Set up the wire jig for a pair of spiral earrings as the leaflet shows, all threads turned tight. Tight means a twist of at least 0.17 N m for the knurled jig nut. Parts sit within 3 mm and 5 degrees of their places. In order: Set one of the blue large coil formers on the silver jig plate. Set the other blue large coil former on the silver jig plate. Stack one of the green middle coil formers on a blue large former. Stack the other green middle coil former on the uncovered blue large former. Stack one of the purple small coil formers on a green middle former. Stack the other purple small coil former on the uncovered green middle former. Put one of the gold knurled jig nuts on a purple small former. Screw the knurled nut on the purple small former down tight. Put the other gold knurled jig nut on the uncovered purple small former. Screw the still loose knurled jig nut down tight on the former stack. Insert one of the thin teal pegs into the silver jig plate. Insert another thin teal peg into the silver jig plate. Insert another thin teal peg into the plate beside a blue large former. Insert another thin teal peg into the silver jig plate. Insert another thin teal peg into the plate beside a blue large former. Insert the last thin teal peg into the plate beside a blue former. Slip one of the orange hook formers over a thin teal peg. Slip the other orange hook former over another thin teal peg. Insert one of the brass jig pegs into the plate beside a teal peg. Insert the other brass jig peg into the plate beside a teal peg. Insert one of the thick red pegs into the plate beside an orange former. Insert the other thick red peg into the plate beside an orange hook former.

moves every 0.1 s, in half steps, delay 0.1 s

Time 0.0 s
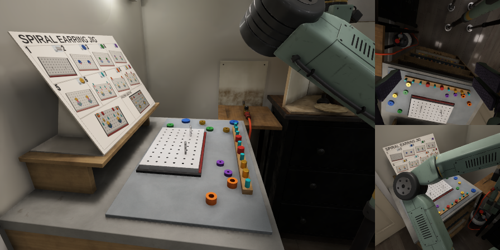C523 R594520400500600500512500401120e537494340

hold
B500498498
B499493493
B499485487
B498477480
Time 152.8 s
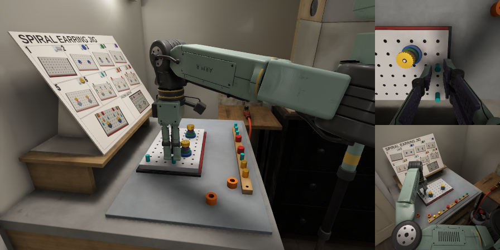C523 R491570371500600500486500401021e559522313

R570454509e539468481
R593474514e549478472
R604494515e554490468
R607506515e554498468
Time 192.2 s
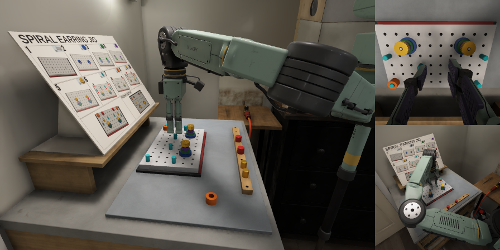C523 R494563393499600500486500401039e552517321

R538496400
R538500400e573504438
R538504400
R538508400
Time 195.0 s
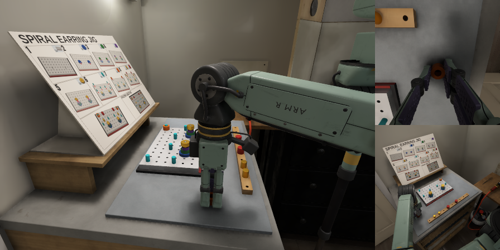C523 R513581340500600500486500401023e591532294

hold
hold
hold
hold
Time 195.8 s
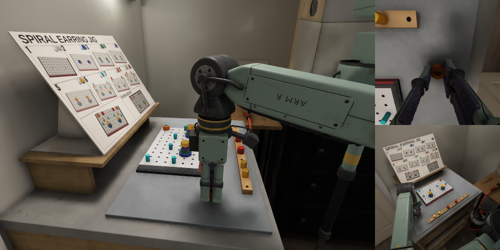C523 R512575341500600500486500401022e588529296

R433456554
R421468564
R414480572
R414488572
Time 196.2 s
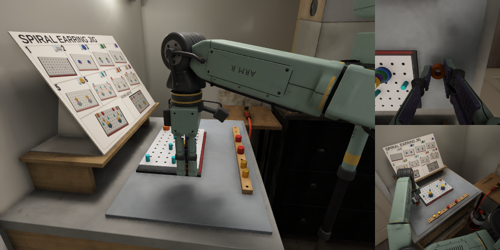C523 R496568354501600500486500401022e569523305

R414494572
R416498568
R425504560
R441510547
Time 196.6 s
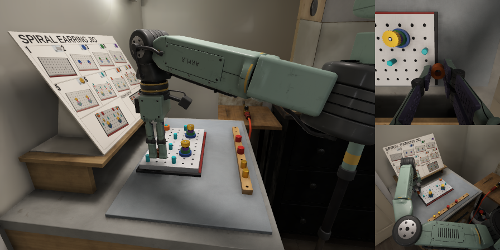C523 R480567367501600500486500401022e555522316

R456514535
R473516520
hold
R497502503
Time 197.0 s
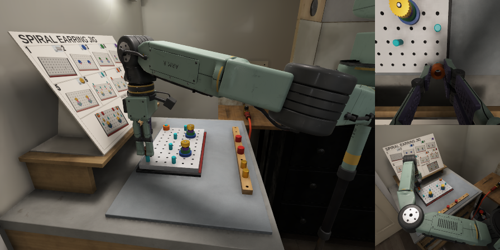C523 R472570374500600500486500401022e546523325

R500500500
hold
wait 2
R500504500
R500506500
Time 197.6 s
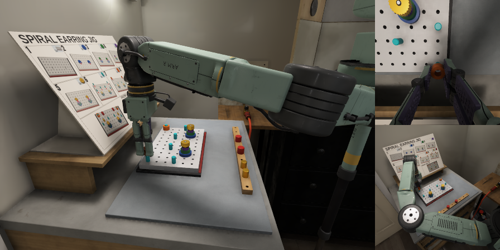C523 R472570374500600500486500401022e546524325

R500508500
R500508500
R500508500
R500508500
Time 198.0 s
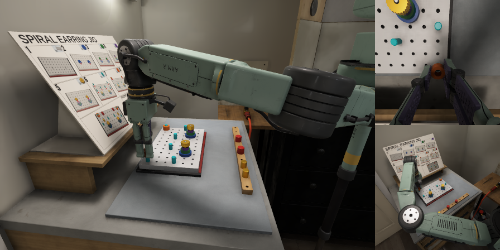C523 R472571374500600500486500401022e546524325

hold
hold
hold
R500508500
R500516500
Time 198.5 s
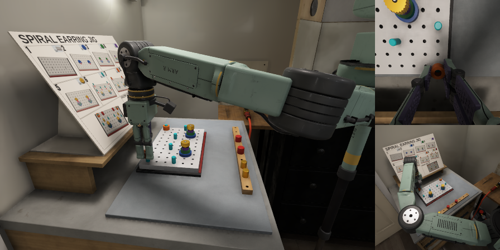C523 R472572374500600500486500401022e546525325

R500518500
R500514500
R500510500
R500506500500500500512
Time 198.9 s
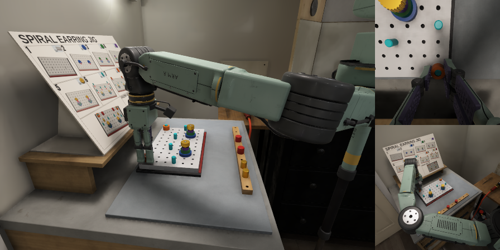C523 R472575374500600500486500401022e546526324

hold
hold
hold
R500496500
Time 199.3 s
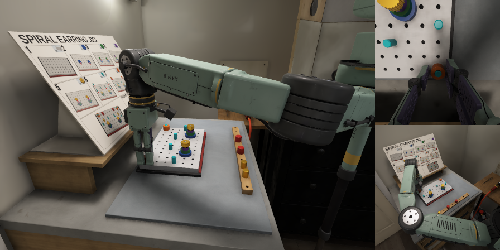C523 R472576374500600500486500401034e546527324

R500476500
R504454499500500500492
R527444498
R554448496
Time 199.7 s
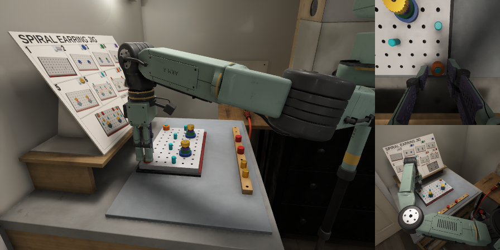C523 R473570374500600500486500401033e548523324

R577460492
R592476491
R599492490
R597498491
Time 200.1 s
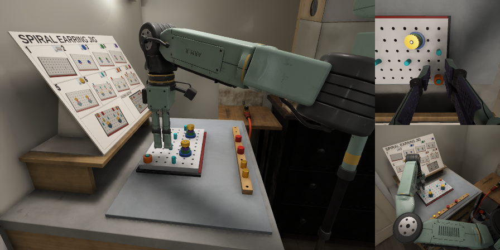C523 R490562372499600500486499401026e559520313

R600504492
R600508492e566498457
R600512492
R600514492
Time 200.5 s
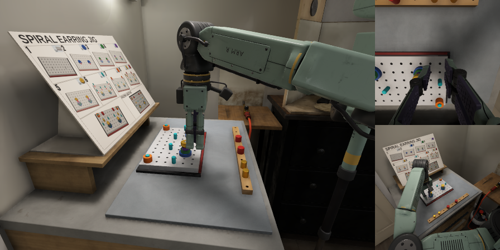C523 R511563370499600499486499401026e573519304

R593516492
R587518492
R576522494
R560522497
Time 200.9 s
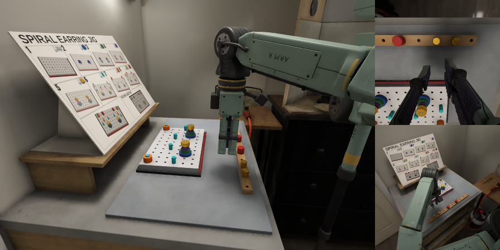C523 R531567368499600500486499401026e586522298

R540522498
R523518499
R510510499
R503504500
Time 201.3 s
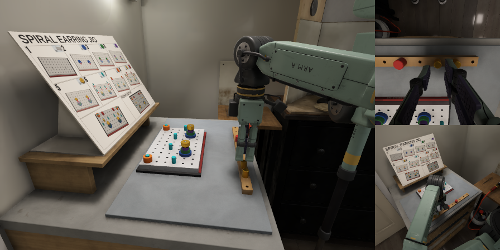C523 R538571368500600500486500401026e590525296

hold
R500500500
R500504500
R500522500
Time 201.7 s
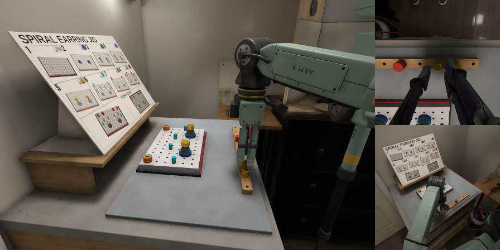C523 R538571368500600500486500401026e590525296

R500538500
R500534500
R500520500
hold
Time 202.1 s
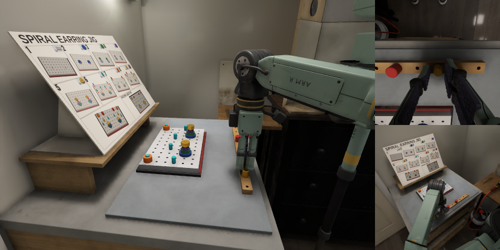C523 R538578368500600500486500401026e590528295

hold
R500500500501500502474
hold
R500500500500500500500
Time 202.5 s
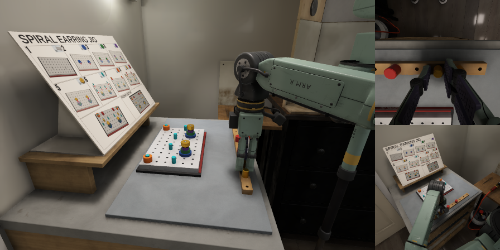C523 R538578368500600500486500401023e590529295

hold
hold
hold
hold
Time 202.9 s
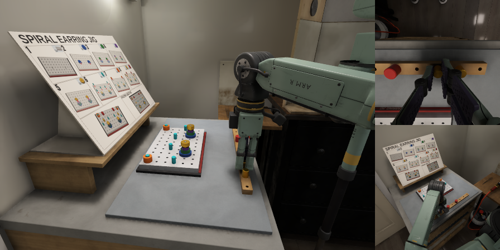C523 R538578368500600500486500401014e590529295

hold
hold
hold
R500476500
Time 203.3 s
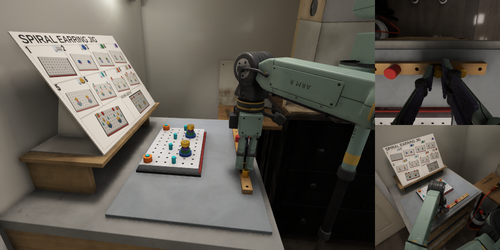C523 R538578368500600500486500401013e590529295

R497452503
R483442520
R464444541e442452530
R446456561e421450543
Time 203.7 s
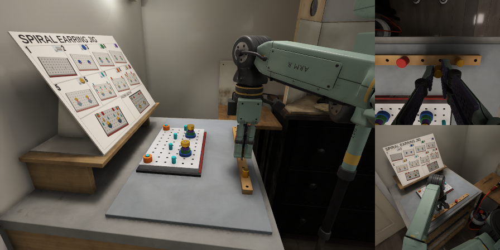C523 R536569371500600500486500401013e588524296

R439466570
R436476572
R436482572
R434486574
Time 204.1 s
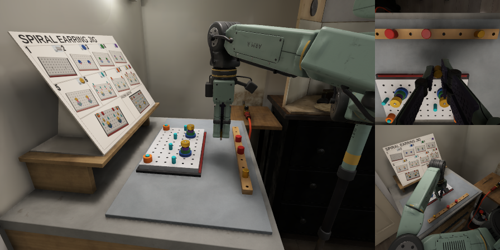C523 R523562386501600500486500401013e570515307

R434490574
R432492578
R434496577
R432502575
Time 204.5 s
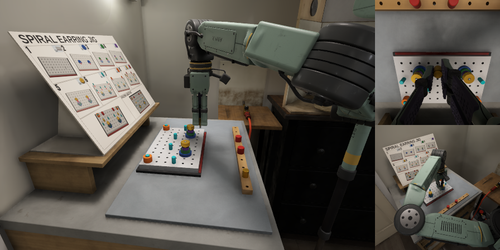C523 R509559402501600500486500401013e553512322

R432506575
R434514571
R441524563
R463540539
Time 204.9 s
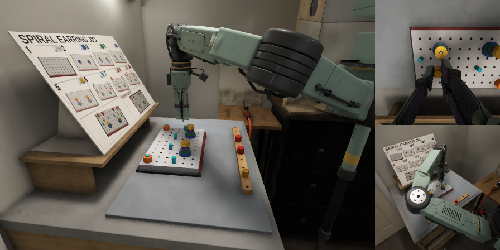C523 R493562420501600500486500401013e539513343

R484552516
R497548503
R500534497
R499516498
